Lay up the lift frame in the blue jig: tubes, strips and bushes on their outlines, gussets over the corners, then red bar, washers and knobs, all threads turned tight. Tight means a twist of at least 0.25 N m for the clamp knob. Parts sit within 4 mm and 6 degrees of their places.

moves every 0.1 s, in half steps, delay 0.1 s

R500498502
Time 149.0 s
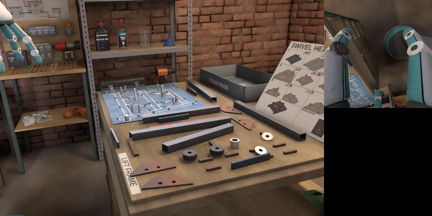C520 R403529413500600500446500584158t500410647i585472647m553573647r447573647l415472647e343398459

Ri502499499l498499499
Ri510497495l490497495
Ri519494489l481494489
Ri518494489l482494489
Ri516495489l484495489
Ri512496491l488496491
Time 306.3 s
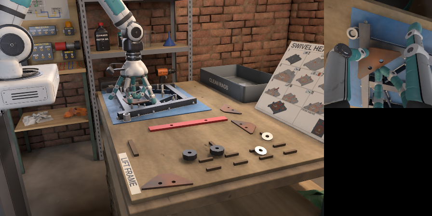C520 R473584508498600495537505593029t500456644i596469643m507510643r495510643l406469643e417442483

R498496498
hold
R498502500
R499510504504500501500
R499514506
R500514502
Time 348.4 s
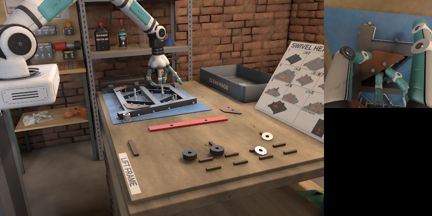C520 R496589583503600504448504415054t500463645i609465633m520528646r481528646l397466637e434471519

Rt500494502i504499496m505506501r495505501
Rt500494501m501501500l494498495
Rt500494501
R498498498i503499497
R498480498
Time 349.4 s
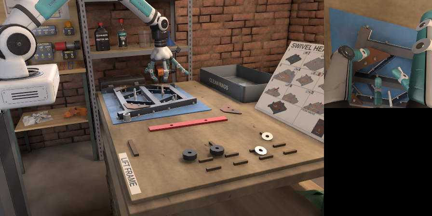C520 R504578575505600504470505405067t500458647i611464631m524533647r476533647l387463629e435466513

R572490434497438493500
R574496431496434491500
R575498429496432491500
R575496427496432491500
R577496427494432491500
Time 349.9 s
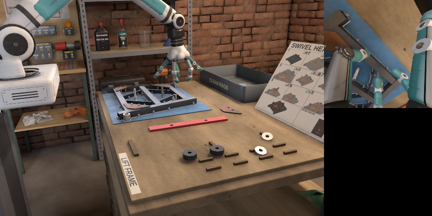C520 R523577559509599505526502403066t500459646i611464631m524533647r476533647l387463629e441467506

R577498427494432491500
R577498429492432488500
R577496429492432488500
R575498427492432490500
R577498427490434490500
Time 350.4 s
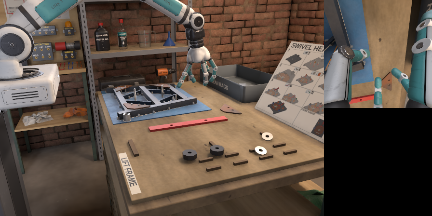C520 R545577539515599506579492439066t500459646i611464631m524533647r476533647l387463629e450472498

R577498429490434490500
R575500429490434490500
R572504430490436488500
R570510434488438488500
R564522441488444490500
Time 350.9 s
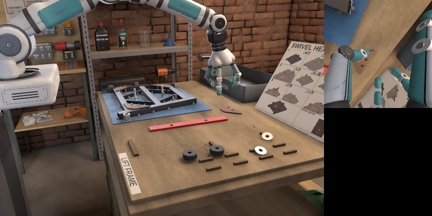C520 R567578520520598507598480498066t500459646i611464631m524533647r476533647l387463629e460483490

R554534449489452492500
R535540464493468495500
R516538481497484495500
R503522493
hold
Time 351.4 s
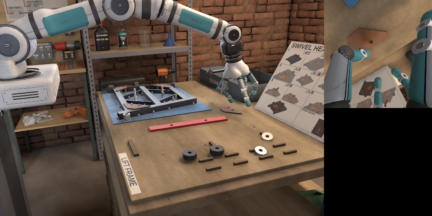C520 R578588510523597507592476531066t500459646i611464631m524533647r476533647l387463629e467498485

R498498500500500500500
hold
hold
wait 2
R496498499
R496498501
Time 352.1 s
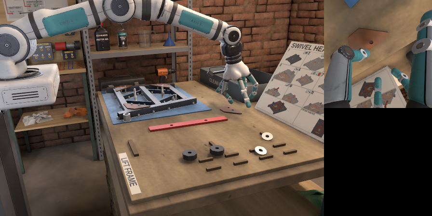C520 R578588510523597507592476531066t500459646i611464631m524533647r476533647l387463629e467499485

hold
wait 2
Rt500503500i502499498m498497500r502497500
R498500498t500506500m495494500r504494500
R498502498t500509500m494492500r506492500
R498502498t500511500m493491500r507491500
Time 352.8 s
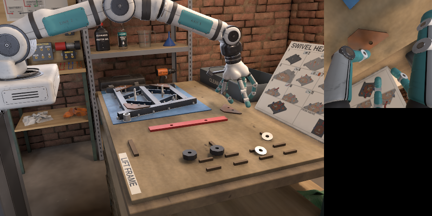C520 R578588511523597507592476531058t500463646i612464630m522530647r478530647l387463629e467499485

R498502498t500511500m493490500r507490500
R498506498t500511500m493490500r507490500
R498516498t500509500
R498524498502500500500t500507497i499500501m495493497r504494497l501501501
R498526498t500500501i500500499m499498499r501499499l500500499
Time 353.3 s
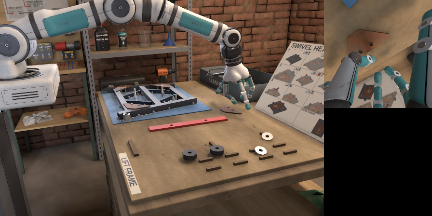C520 R578591511523597507592476531027t500479646i613463629m513517647r487517647l387463629e468501485

R498524498t500502501m499498500r502498500l500500499
R498512500t500505498i500500499m497496498r503496498l501500500
Rt500518490i499501501m490487492r509487492l502501502
Rt500524483i497501503m486481485r514481486l504501504
Rt500516490i495502504m490486490r509487491l505502504
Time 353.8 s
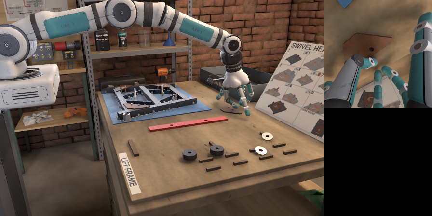C520 R578596511523597508592476531004t500491640i608465634m506508642r493509642l389464630e469503485

R494498497t500487507i506498495m504508505r496509505l498499498
R485498493t500488508i505498496m503508505r496508505l500500501
R475496491t500488508i506498494m504509506r496509506l497499498
R469496490i503499497m503505503l498499498
R468496488t500498501i503499497
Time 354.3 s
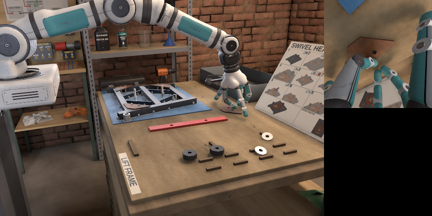C520 R575595509523597508592476531016t500485645i610464632m509513646r490513646l389464631e467496485

R474490489t500496501
R481480492t500496502l498499498
R489472496t500498501
R494470497
R498480498t500501500
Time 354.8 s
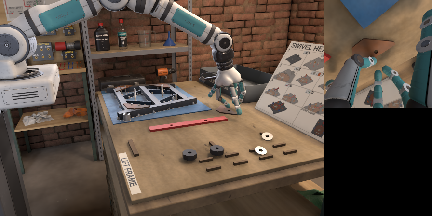C520 R569591508523597508592476531021t500481647i613463629m511515647r490515647l392465633e464488484

Rl496499496
R498498500t500501500
hold
R498494500
R498484498
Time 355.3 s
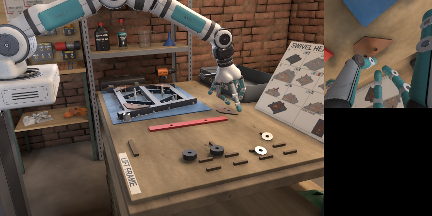C520 R569589508523597508592476531020t500482647i613463629m511515647r490515647l392465633e463487484

R498470498
R498458498
R498452500
R498458500
R498468500
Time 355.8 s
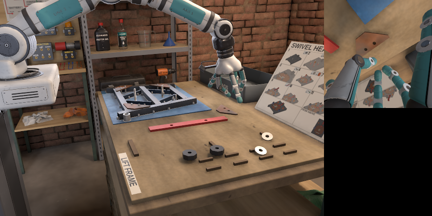C520 R569580508523597508592476531020t500482647i613463629m511515647r490515647l392465633e462483483

R498482498
hold
hold
hold
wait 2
B500491500
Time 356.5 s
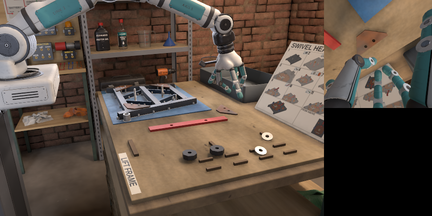C520 R570577508523597508592476531020t500482647i613463629m511515647r490515647l392465633e461482483

B500478501
B499469502
B499472501
B500484500
hold
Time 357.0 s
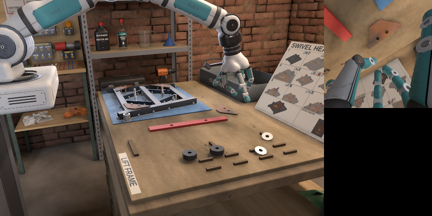C520 R573577495522597509592476531020t500482647i613463629m511515647r490515647l392465633e464482471

hold
hold
hold
hold
hold
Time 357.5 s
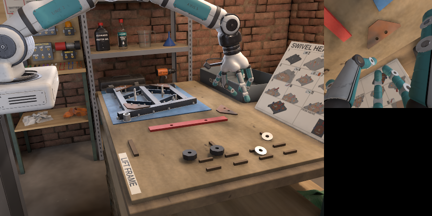C520 R573577497523597508592476531020t500482647i613463629m511515647r490515647l392465633e464482472

hold
hold
R495488507499500506500t500498500m501502500r499502500
R490480519495500513500t500494500m503505500r497505500
R486486530492500521500t500491500m505507500r495507500
R483502537491500527500t500489500m507509500r493509500
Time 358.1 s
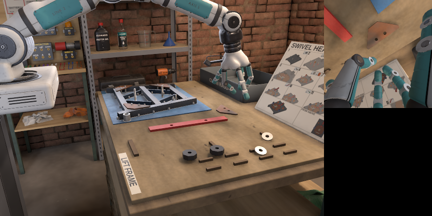C520 R571575500516599506593483532026t500479647i613463629m512517647r488517647l392465633e466487475

R481530535491502527500t500489500m507510500r493509500
R485554528492502521500t500489500m507510500r492510500
R490558512496500511500t500489500m507510500r493510500
R493546503t500489500m507510500r493510500
R496522499500500500500t500488500m507510500r493510500
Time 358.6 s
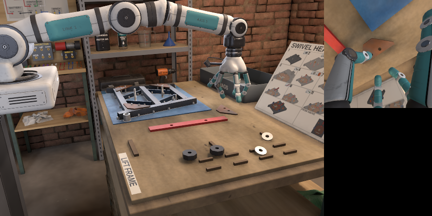C520 R568585507498600499595503531056t500463647i613463629m521529647r479529647l392465633e472508480

Rt500488500m507510500r493510500
Rt500488500m507510500r493510500
Rt500489500m507510500r493510500
Rt500489500m507510500r493510500
Rt500490500m507509500r493509500
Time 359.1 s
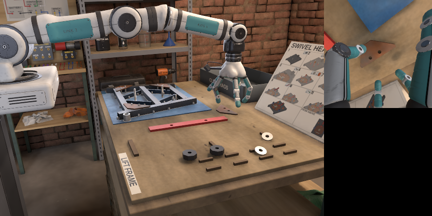C520 R568588507498600499595503531095t500444647i613463629m532545647r468545647l392465633e472511480

R497498495
hold
hold
hold
R496512497
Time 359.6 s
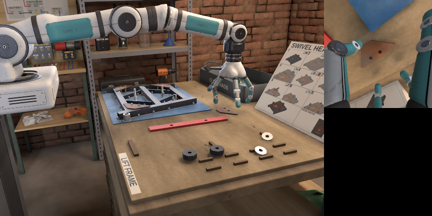C520 R568588507498600499595503531113t500436647i613463629m538552647r462552647l392465633e472510480

R494528497502500500500
R494534497
R496532497
R496528497
R498520498
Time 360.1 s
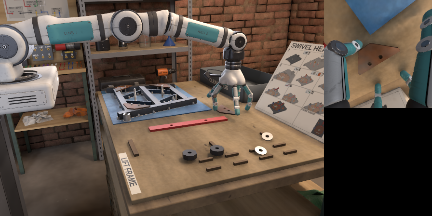C520 R567596507497600499595503531113t500435647i613463629m538552647r462552647l392465633e472513480

R496512497
hold
Rm500502500r499503500
Rr499504500
Rt500502499m498500500r502500500l495499496
Rt500506500m496496501r504496501
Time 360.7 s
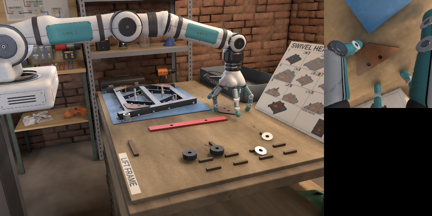C520 R568597507499600500595501531111t500435647i613463629m538550646r462550646l392465633e472514480

Rt500509500m494494501r506494501
Rt500506500m492491500r508491500l497499497
Rt500497500m491491500r509491500
Rm492491500r508491500
Rm492491500r508491500
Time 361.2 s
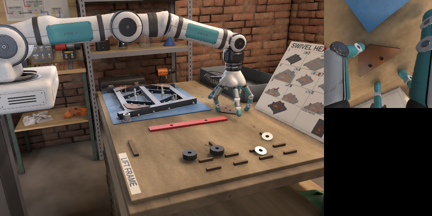C520 R569597507500600500595500531097t500440647i613463629m533544646r467544646l389464631e472514480

Rm492491500r507491500
Rm493491500r507491500
Rm493491500r507491500
Rm493490500r507491500
Rm493490500r507491500
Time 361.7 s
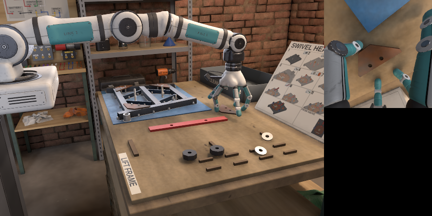C520 R569596507499600500595501531083t500437647i613463629m525535646r475534646l389464631e472514480

Rm493491500r507491500
Rm493491500r507491500
Rm493491500r506491500
R491510496t500505500m499498500r501499500
Rt500517498i496501504m495493496r505493496l501500500
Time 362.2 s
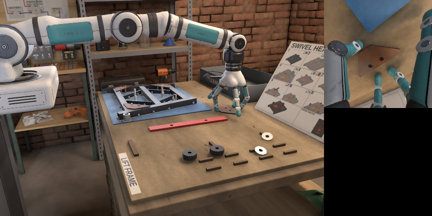C520 R568597507499600500595501531063t500437647i613463629m516523646r484523646l389464631e472515480

Rt500529494i494502505m490486491r510486491l503501502
Rt500535490i494502505m486479487r515479487l505501504
Rt500523494i494502505m491487493r509487493l505501504
Rt500516496i494502505m493488495r507487495
Rt500515496i494502505m494488495r506487495
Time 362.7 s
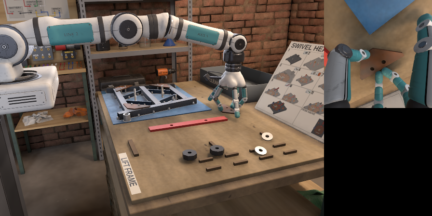C520 R568597507497600499595503531033t500460643i606465635m508515641r493515641l398466638e473516480

Rt500516495i494502504m494487494r506487494
Rt500518494m494487492r506487492l501500500
Ri497501502m493487492r506487492
Rt500520493i495502503m493487491r507487491
hold
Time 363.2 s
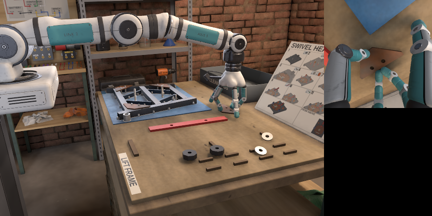C520 R567597507497600499595503531031t500458644i599468640m507513642r493513642l401467640e473516480

R496506499t500522492m492486490r508486490l497500498
R496496499i496501502
R496484499
R496458499500498498500
R492438500500492498500t500522491i497501501r508485489l497499498
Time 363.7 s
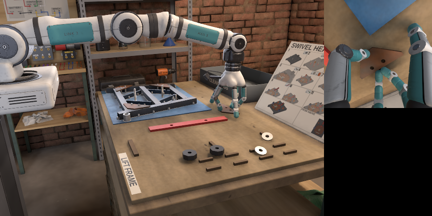C520 R567596507497600499595503531031t500459644i593470643m506513642r493513643l403469642e472514480

R476430508502474498500
R461440515502454500500
R452456519500442500500
R448476519500438498500i499500501
R445488520500434498500
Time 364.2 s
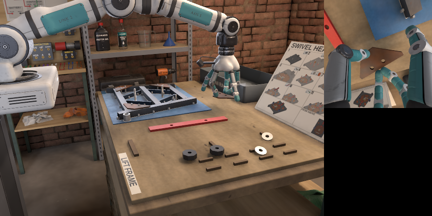C520 R559581511499600499577501564031t500459644i590471645m506513642r493513643l402468641e465488481

R443494522500432500500
R443496522500430500500
R443496524498430500500
R443496522498430500500
R445498522500430500500
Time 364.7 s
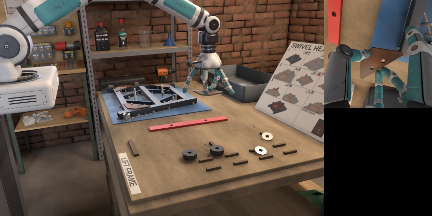C520 R545580517501600499527501596031t500459644i589471645m506513642r493513643l402468641e457476483

R445498522500430500500
R443496522498430500500
R443496522498430500500
R443496522498432500500
R445498522498432500500
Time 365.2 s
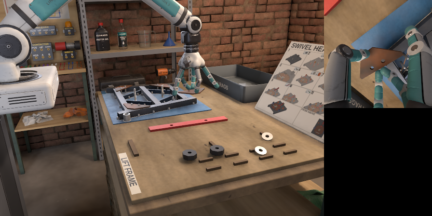C520 R528580524502600498455502589031t500459644i589471645m506513642r493513643l402468641e447464486

R445498522498432500500
R447502520498436502500
R452506519498440502500
R463512513498452500500
R472516507498468500500
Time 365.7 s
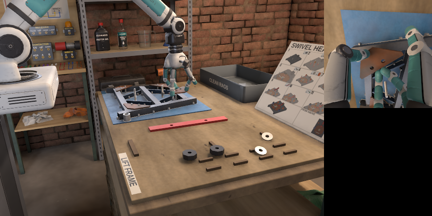C520 R515581530503600498414504551031t500459644i589471645m506513642r493513643l402468641e441460488

R485510501500484500500
hold
hold
hold
hold
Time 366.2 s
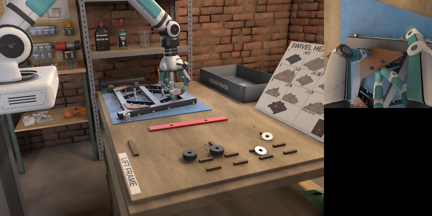C520 R512584531504600498407504537031t500459644i589471645m506513642r493513643l402468641e440460489

hold
R500498500
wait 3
R500504500
R500512502
R500516502
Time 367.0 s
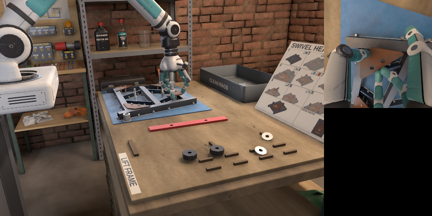C520 R512585532504600498407504537031t500459644i589471645m506513642r493513643l402468641e441461490

R500512500502500498500
R500512500
R498514498
hold
R498500498
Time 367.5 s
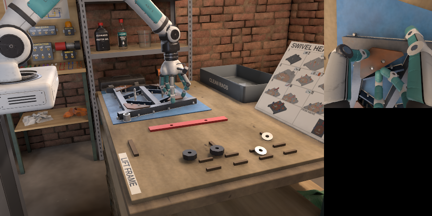C520 R512590532504600499407504537031t500459644i589471645m506513642r493513642l402468641e442462491

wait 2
R498500498t500520493i502500499m495488492r506488492l497499498
Rt500513497i511497493m504500499r497500499l493497494
Rt500504501i517495489m514515503r487515503l488496490
Rt500500502i514495491m516517504r484518504l490497492
Ri512496491m516519504r483519504l491497493
